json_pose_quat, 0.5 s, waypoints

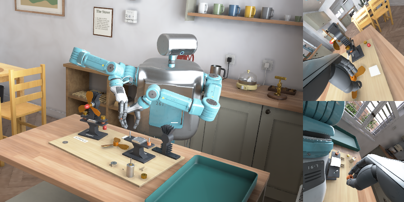R 499 -200 191, 0 0 -100, 90 43 0, 8, tips 15 35 125, 22 60 126, 4 56 125. L 397 -169 103, -2 0 -100, 4 100 -1, 27, tips 15 -26 124, 22 -68 126, 4 -68 126. Base. Camera 1917 53 707, -95 -8 -29, -10 99 7
{"right": {"position": [0.499, -0.200, 0.191], "rotation": [0.000, -0.533, -0.846, 0.000], "gripper": 0.008, "thumb": [0.015, 0.035, 0.125], "index": [0.022, 0.060, 0.126], "middle": [0.004, 0.056, 0.125]}, "left": {"position": [0.397, -0.169, 0.103], "rotation": [0.009, -0.020, -1.000, 0.003], "gripper": 0.027, "thumb": [0.015, -0.026, 0.124], "index": [0.022, -0.068, 0.126], "middle": [0.004, -0.068, 0.126]}, "base": [0.000, 0.000, 0.000]}

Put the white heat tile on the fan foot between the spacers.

{"right": {"position": [0.499, -0.200, 0.192], "gripper": 0.000, "thumb": [0.018, 0.047, 0.121], "index": [0.020, 0.049, 0.122], "middle": [0.004, 0.055, 0.125]}, "left": {"position": [0.344, -0.195, 0.063], "rotation": [-0.003, -0.198, -0.980, 0.002], "gripper": 0.028}}
